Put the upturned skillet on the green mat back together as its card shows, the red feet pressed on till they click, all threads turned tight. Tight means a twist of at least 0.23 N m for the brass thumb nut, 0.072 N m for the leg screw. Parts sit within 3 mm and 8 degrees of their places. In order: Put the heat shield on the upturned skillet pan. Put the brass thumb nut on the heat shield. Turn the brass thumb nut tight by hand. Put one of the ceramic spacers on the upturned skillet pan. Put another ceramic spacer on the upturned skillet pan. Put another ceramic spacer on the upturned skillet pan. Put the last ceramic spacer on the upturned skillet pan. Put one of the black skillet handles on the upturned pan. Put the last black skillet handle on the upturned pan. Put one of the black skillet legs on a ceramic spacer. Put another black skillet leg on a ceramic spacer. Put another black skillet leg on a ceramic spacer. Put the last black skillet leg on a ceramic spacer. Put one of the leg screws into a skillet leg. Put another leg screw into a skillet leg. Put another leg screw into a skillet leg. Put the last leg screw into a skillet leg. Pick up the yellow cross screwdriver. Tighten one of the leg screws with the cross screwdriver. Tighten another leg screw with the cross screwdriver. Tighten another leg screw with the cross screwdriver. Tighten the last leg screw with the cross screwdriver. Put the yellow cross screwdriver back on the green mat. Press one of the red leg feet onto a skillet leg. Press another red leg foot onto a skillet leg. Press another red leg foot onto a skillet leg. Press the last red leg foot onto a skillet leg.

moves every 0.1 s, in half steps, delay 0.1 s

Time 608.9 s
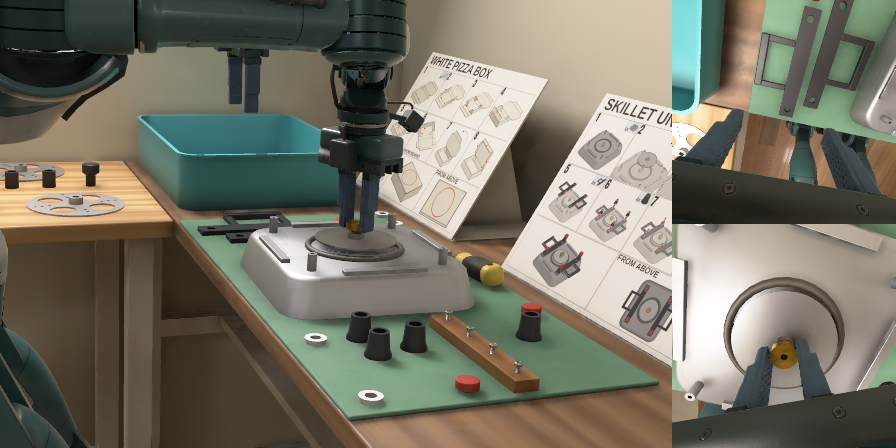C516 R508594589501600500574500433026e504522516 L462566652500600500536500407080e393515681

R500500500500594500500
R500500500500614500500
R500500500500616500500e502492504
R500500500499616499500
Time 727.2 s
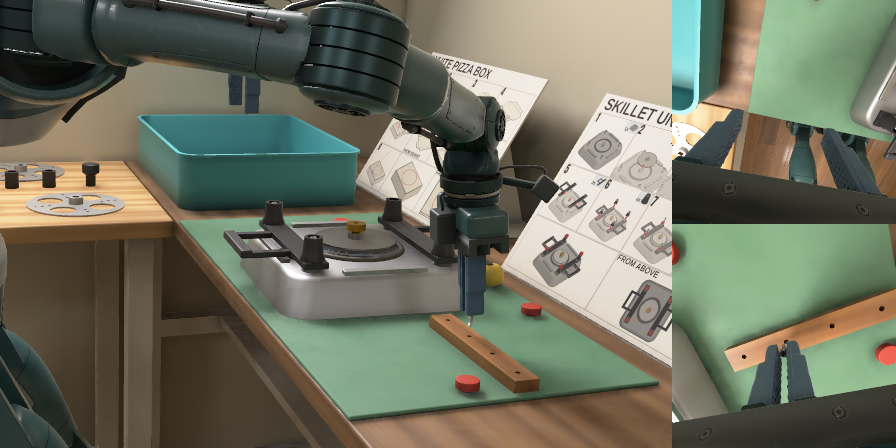C516 R541600535510599503523500403008e501526469 L462566652500600500537500407080e393516681

R479424587500496500500
R474444604500494500500
R473462614500492500500
R472470618500492500500e514482603
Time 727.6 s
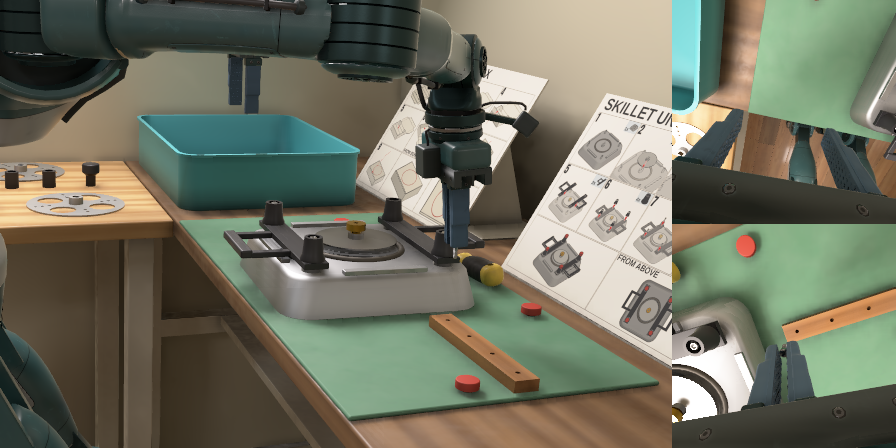C516 R536586554510599503527500404008e504521480 L462566652500600500537500407080e393516681

R472474618500494500500
R472474618500494500500
R470476620500492500500
R472476618501492499500
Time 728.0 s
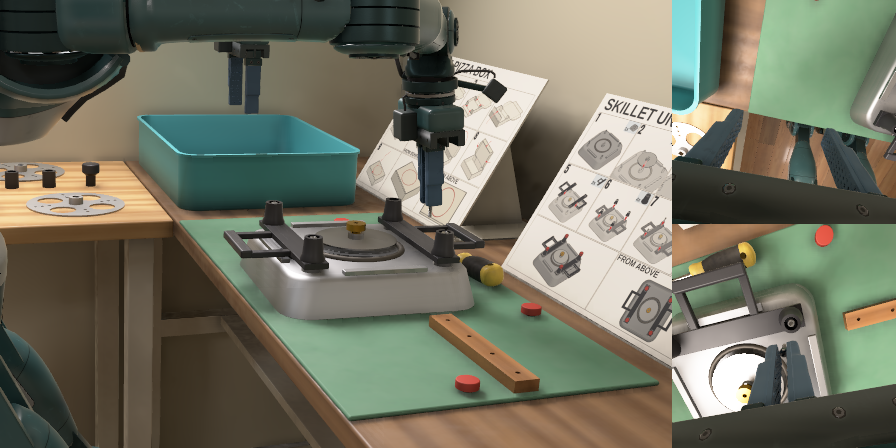C516 R530580580509600503532500405008e506518503 L462566652500600500537500407080e393515681

R472478618503492500500
R473480617503492500500
R473486611500494500500
R477492598
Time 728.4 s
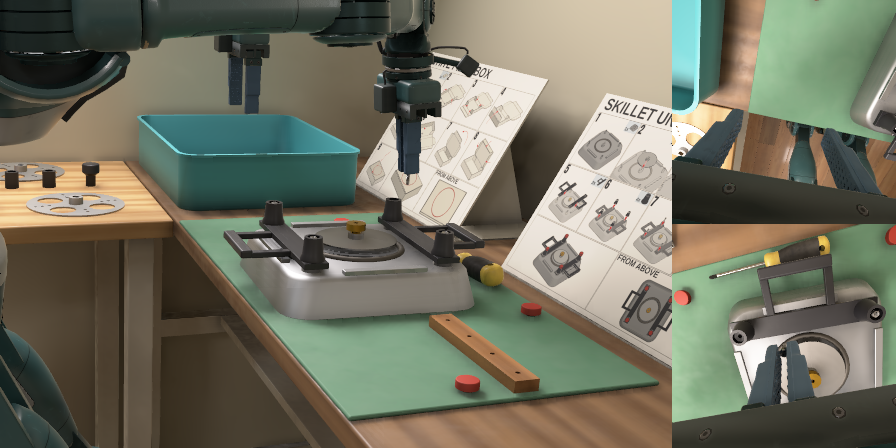C516 R524576605509600504537500407008e500517528 L462566652500600500537500407080e393515681

R484504567501498499500
R494514533
R502514510
hold
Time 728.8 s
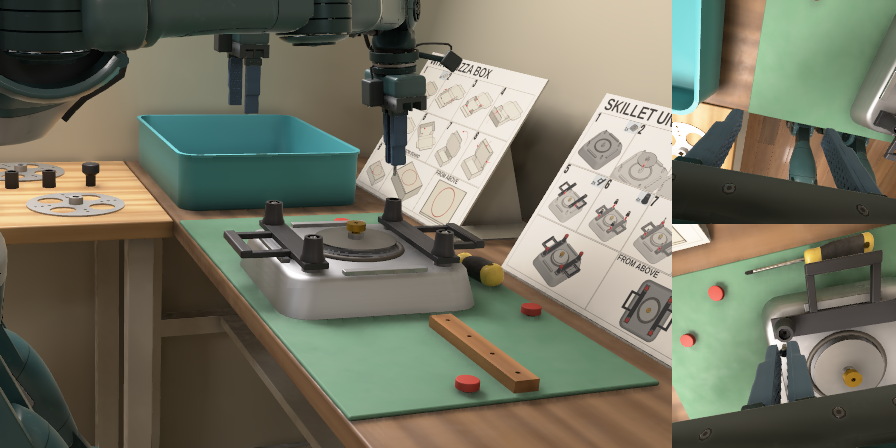C516 R521577618509600504538500408008e490519544 L462566652500600500537500407080e393515681

hold
hold
R500514500
R500528500
R500536500
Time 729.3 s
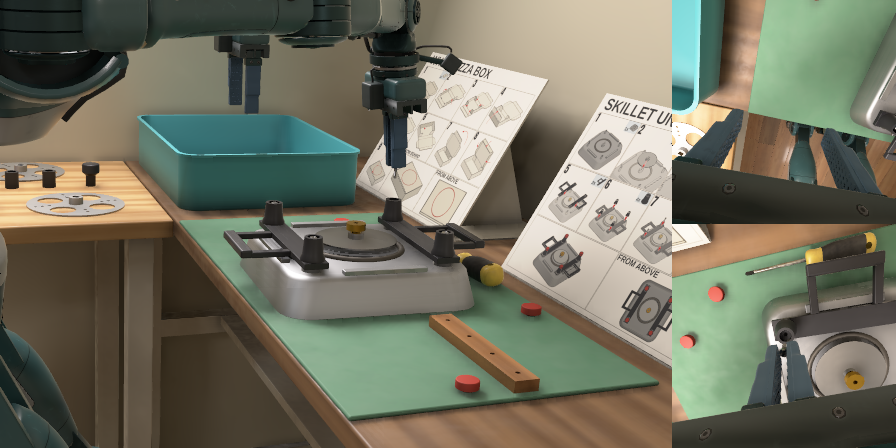C516 R521578618509599504539500408008e490520545 L462566652500600500537500407080e393515681

R501536499
R500532500
R500526500
R500518500
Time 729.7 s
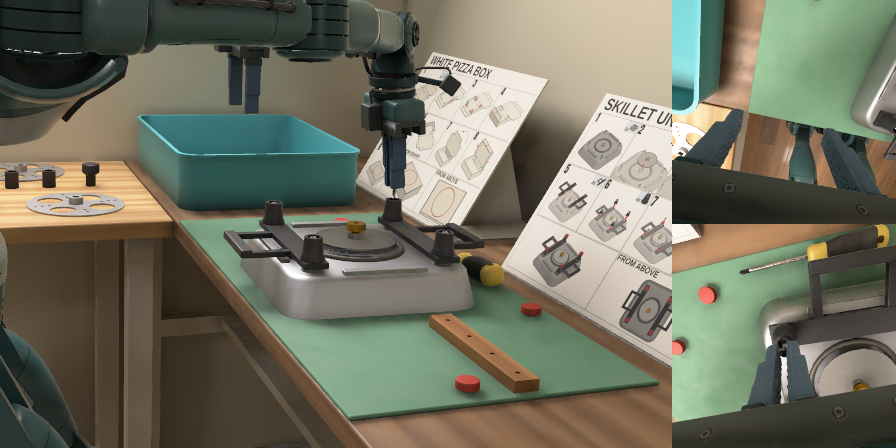C516 R521585618509599504538500408008e490524545 L462566652500600500537500407080e393515681

R500510500
R500504500
hold
hold
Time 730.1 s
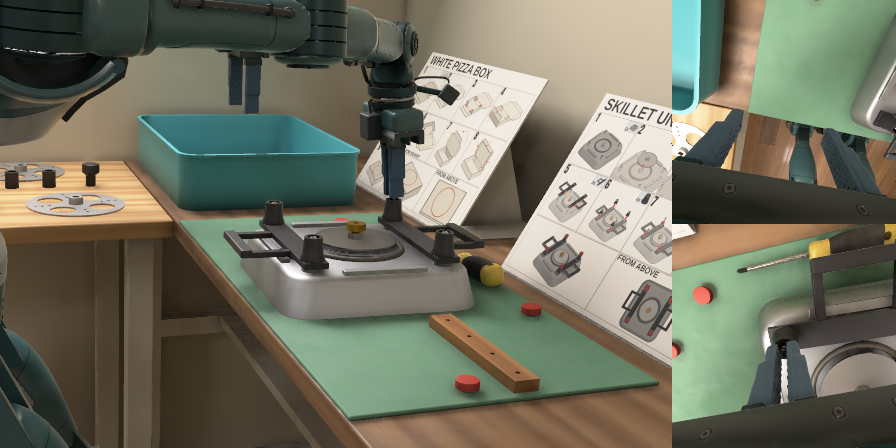C516 R521588618509599504539500408008e489526545 L462566652500600500537500407080e393515681

R500504500
R500506500500500500510
R500506500
hold
hold
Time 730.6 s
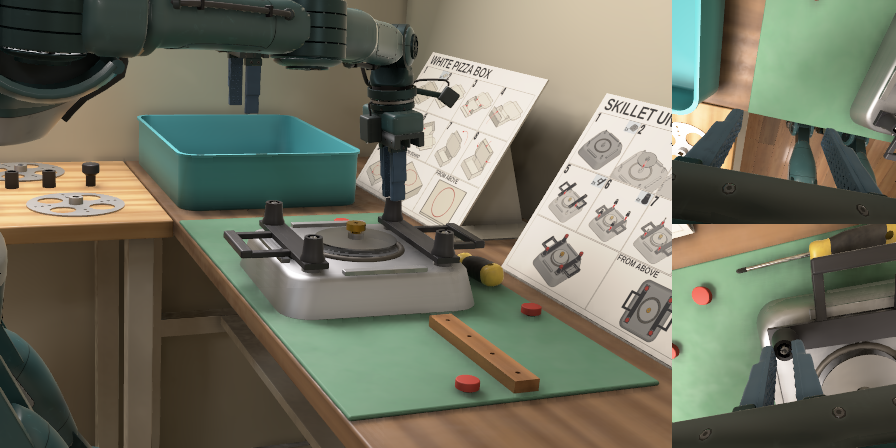C516 R521589618509599504539500408018e489526545 L462566652500600500537500407080e393515681

hold
hold
R500482489
R499464472500500500540
R499458442500500500540
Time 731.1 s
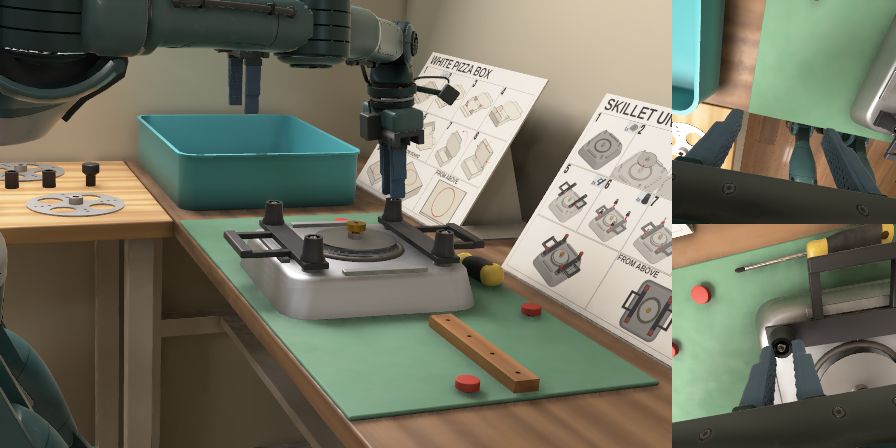C516 R521587616509599504539500408018e490525544 L462567652500600500537500407080e393515681

R497464415499500501540
R498468394499502504540
R496474384497502506540
R494480383497500506535
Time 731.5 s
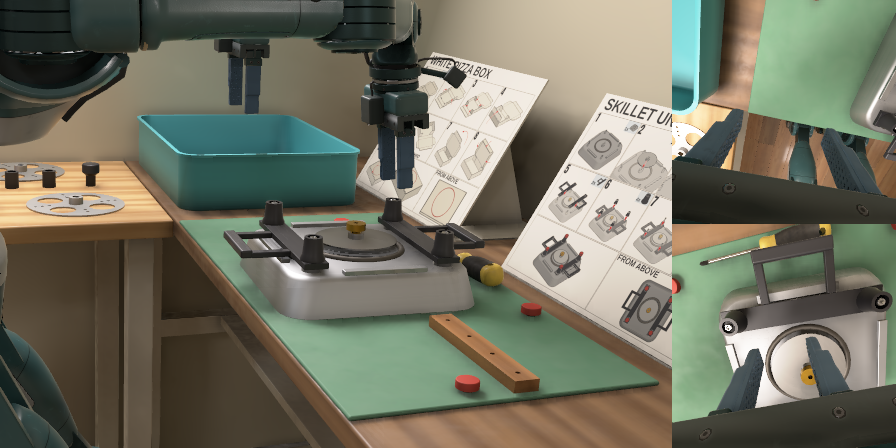C516 R521579597508600504538501407049e502519524 L462566652500600500537500407080e393515681

R493482381
R494482380499502504500
R496482378497502506500
R496482381e490482390
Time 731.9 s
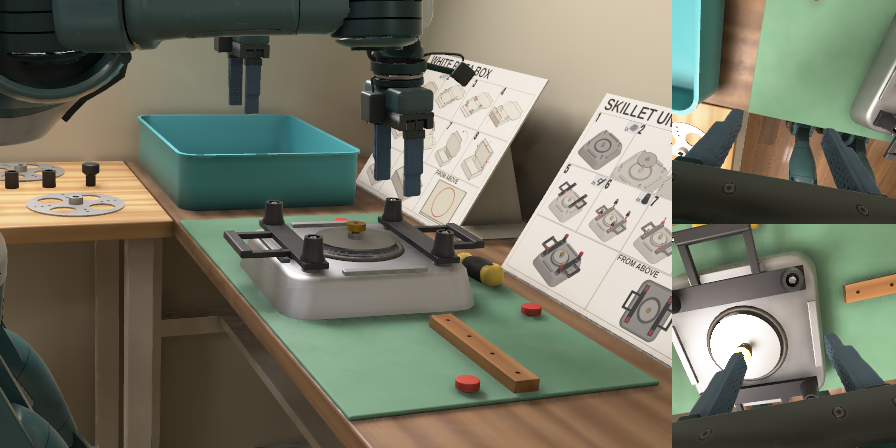C516 R519575572506600503537501407080e506515498 L462566652500600500537500407080e393515681

R494482383496500504500
R496482381496502504500
R496482381497502506500
R496484381497500506500
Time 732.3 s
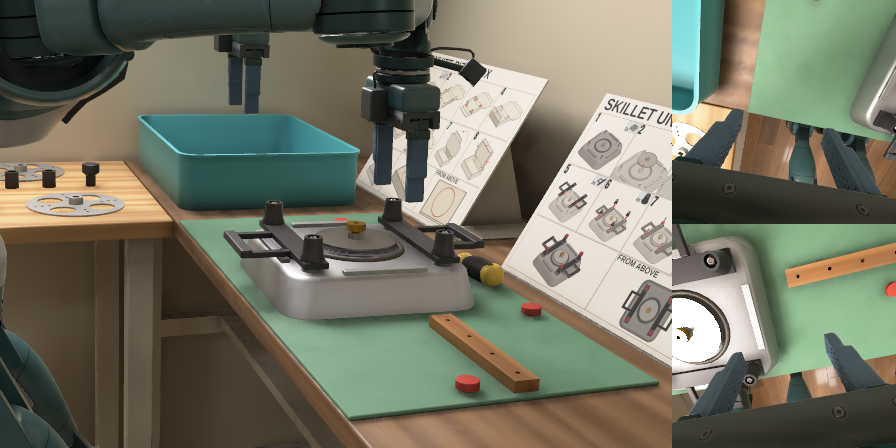C516 R518571546503600502537500407080e502513474 L462566652500600500537500407080e393516681

R497484383
R496484390497500503500
R497486401
R497490424
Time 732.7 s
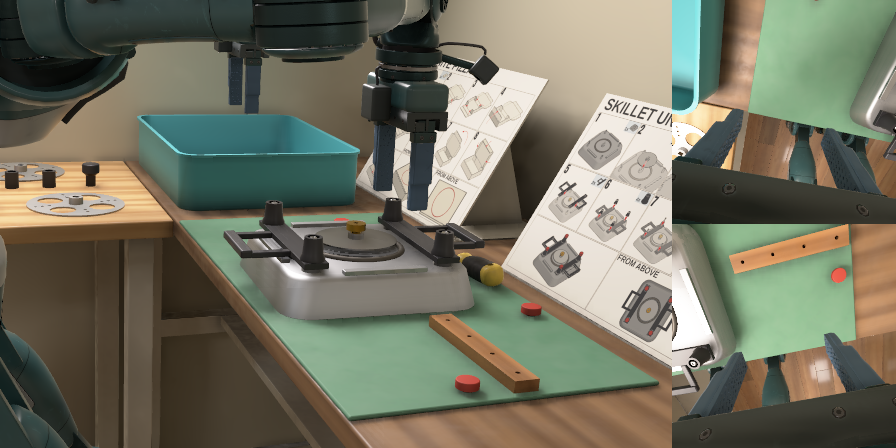C516 R517568522501600501537500407080e492514453 L462566652500600500537500407080e393516681

R500492450
R499496475499500501500
hold
hold
